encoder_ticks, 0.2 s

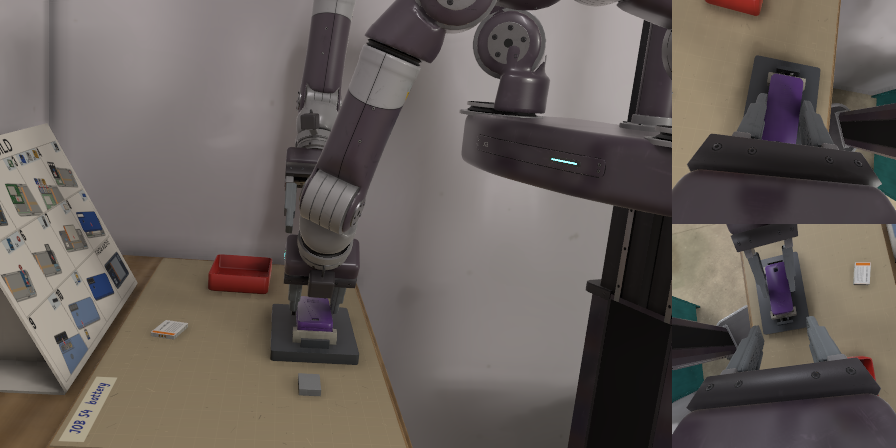R joints 39 31 41 103 66 38 7, 339 -254 153, 21 56 -80, 94 -34 0, 61. L joints -30 59 34 69 80 40 27, 370 -150 67, -21 -61 -77, -94 33 -1, 47. Torso joints 845. Base. Camera 761 760 391, -41 -89 -21, -91 40 8
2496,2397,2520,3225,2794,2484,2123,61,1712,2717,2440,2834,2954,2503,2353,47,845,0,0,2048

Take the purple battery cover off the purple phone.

2496,2396,2521,3225,2794,2484,2122,61,1711,2714,2441,2837,2955,2503,2354,37,845,0,0,2048
